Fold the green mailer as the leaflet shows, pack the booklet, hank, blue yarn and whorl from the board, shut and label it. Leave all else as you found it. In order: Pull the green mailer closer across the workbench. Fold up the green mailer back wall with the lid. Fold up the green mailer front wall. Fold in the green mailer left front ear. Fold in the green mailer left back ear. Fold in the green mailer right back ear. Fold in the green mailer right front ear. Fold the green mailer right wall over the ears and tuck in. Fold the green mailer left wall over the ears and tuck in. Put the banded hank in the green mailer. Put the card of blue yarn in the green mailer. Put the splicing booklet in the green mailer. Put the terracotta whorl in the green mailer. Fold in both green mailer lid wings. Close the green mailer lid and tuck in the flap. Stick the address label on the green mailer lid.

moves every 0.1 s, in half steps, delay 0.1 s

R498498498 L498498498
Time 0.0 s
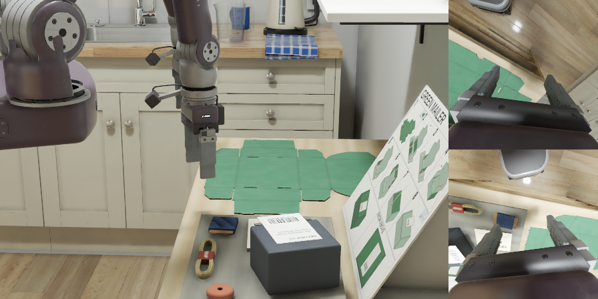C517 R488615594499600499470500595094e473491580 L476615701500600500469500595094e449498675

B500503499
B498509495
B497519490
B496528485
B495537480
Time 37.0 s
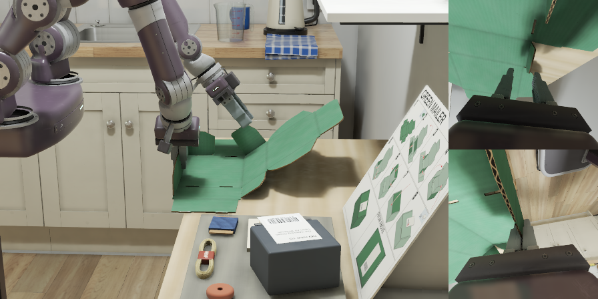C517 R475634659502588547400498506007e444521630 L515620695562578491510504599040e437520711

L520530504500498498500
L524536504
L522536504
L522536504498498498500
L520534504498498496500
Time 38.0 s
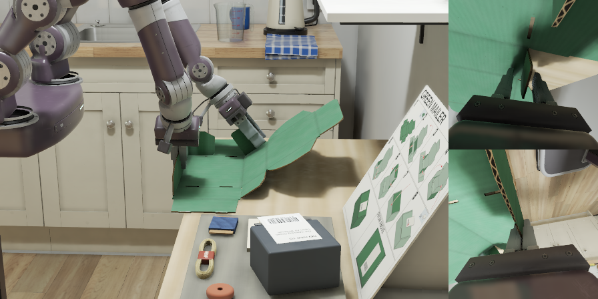C517 R475634659502588547400498506007e444521630 L523633696564576491508505600040e446532710

L500498500500500500497
hold
L498498500500500500497
hold
L498498500500500500497
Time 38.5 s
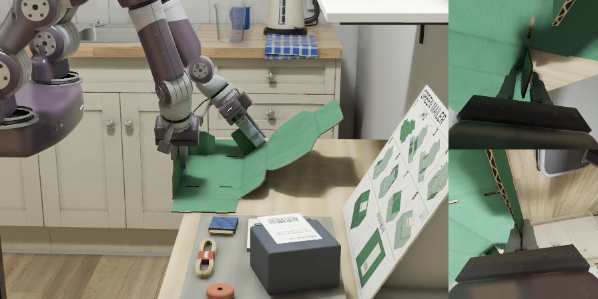C517 R475634659502588547400498506007e444521630 L523633696564576491508505600031e446532710

hold
L498498500500500500497
hold
L500498500500500500497
hold
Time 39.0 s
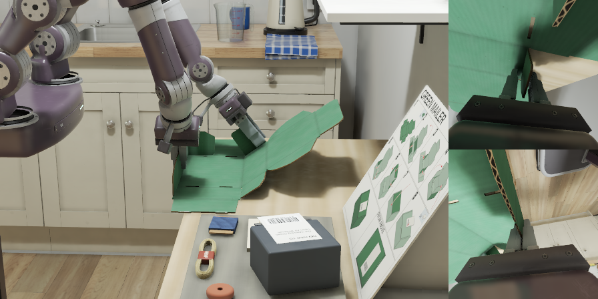C517 R475634658502588547400498506007e444521630 L523633696564577491508505600022e446532710

L498498500500500500497
hold
L498498500500500500497
hold
L498500500500500500497
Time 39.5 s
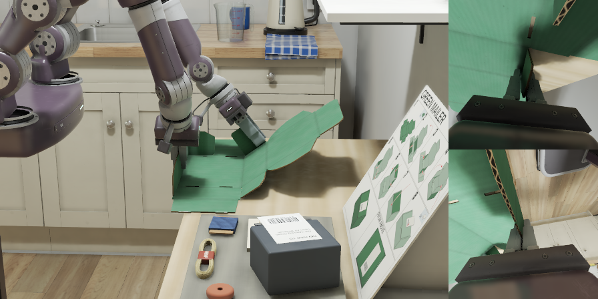C517 R475634658502588547400498506007e444521630 L523632696564577491508505600016e446532710

hold
L498498500500500498497
hold
L500498502500500500497
hold
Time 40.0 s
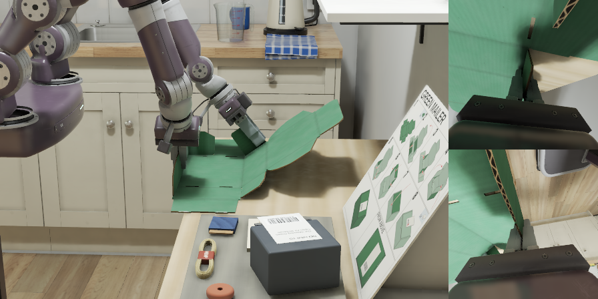C517 R475634658502588547400498506007e444521630 L523633696564576491508505600010e446532710

L500498502
hold
L498498502
L488496503502500502500
L476496504502502504500
L468500501501502506500
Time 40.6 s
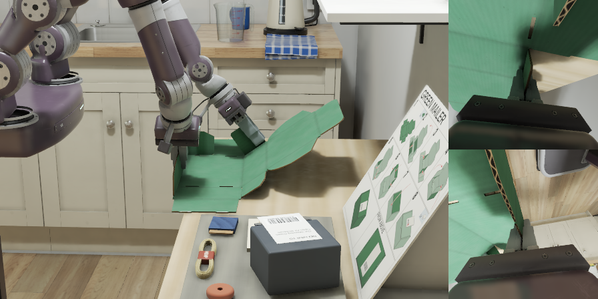C517 R474634658501588547400498505007e444521630 L522632697563577491508504600007e445531710

L464502501503502506500
L466504501504504502500
L468506503502504496500
L468510501501502490500
L470514501501502488500
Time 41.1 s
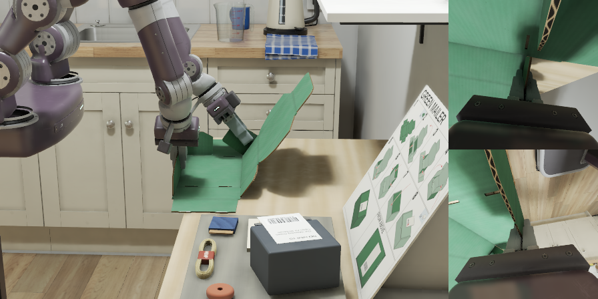C517 R474634658501588547400498505007e444521630 L515632697563577491510503599008e442529710

L474518502501502488500
L476522502501502486500
L476526502501502486500
L480528502501500488500
L488522501501500494500
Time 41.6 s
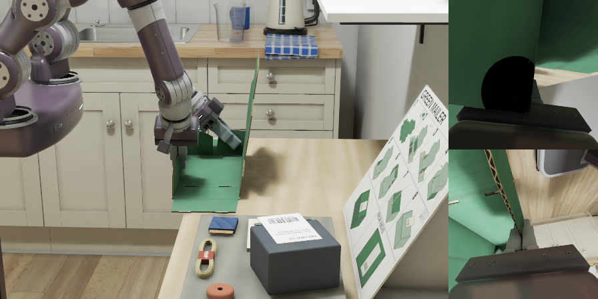C517 R474634658501588547400498505007e445521630 L508635697575565491511500599007e440534709

hold
hold
L496516500500500496500
R502502502500502500523 L498516500499500492500
hold
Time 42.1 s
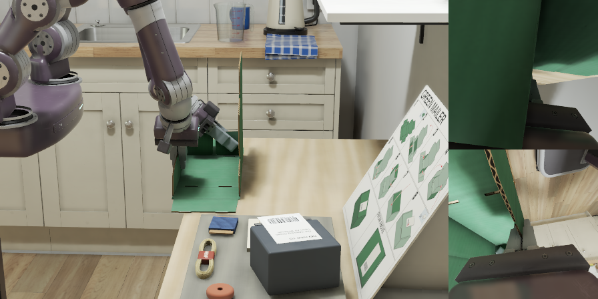C517 R474634658501588547400498505009e445521630 L507636697577563491511500599007e440534709

L498516500501500494500
R502498500
R500494498
R499474488
R500452476
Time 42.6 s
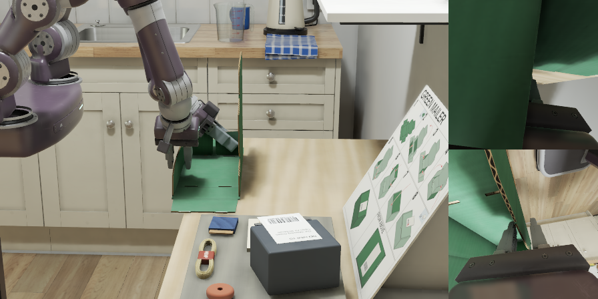C517 R474632658502588547400498506030e443520629 L507636697577563491511500599007e440534709

R499444470
R501446470502504502470
R511460471507524511500
R521476472514546519500
R527482470518554524500
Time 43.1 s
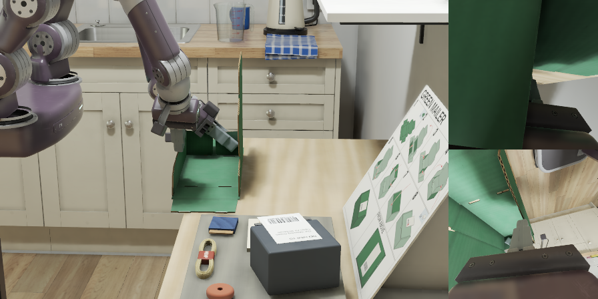C517 R477620649505586551404491525000e438513623 L507636697577563491511500599007e440534709

R527486466520556524500
R527488464520556522500
R530490463520556522500
R530496461522556522500
R530502459524556520500
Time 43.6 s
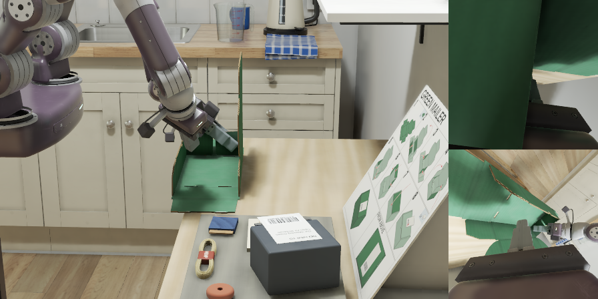C517 R484617639517576562434462565000e439516613 L507636697577563491511500599007e440534709

R528506454524554518500
R529510450524554518500
R529516446526554518500
R529518442528554519500
R528522438529554517500
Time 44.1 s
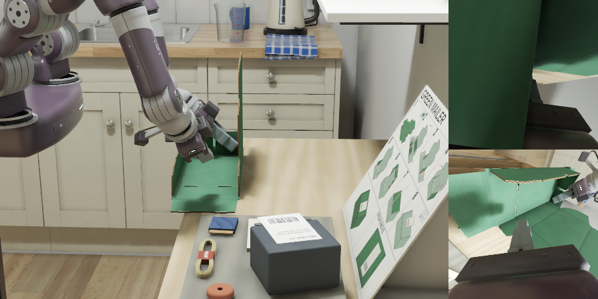C517 R493621625538565566482435574000e441524600 L507636697577563491511500599007e440534709

R530524440527550515500
R554528461515532507500 L498516502
R580532485
R588534504
R583530520
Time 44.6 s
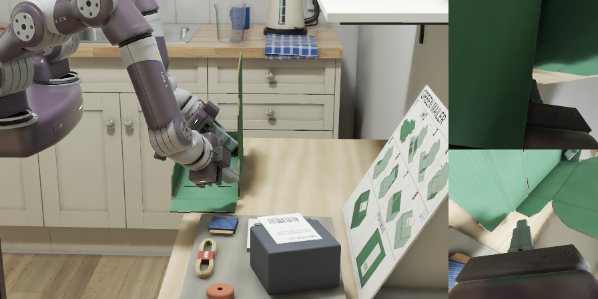C517 R507628616549560564505425566000e446534595 L507636697577563491511500599007e440534709

R558520551
R521510576
R473502552
R434498516
R422498513
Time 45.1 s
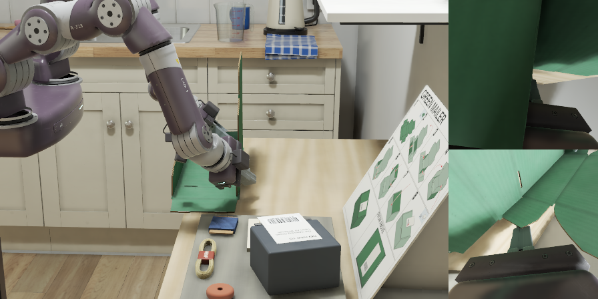C517 R510632627550560563505426567000e451538602 L507636697577563491511500599007e440534709

R431500534
R451500556492498501500
R472500570482498502500
R490498565480498502500
R507498557480498502500
